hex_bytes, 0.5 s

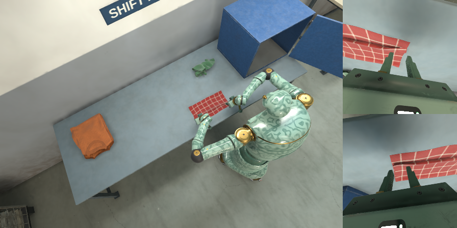R 332 1485 710, -26 89 37, -81 0 -58, 35. L 70 1483 573, -20 89 41, -90 1 -44, 35. Base. Camera 1547, -10 92 39, 99 11 0

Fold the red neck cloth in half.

8C483199E87C7B28FEAE78C07D39A97B37BA786AE9800800800
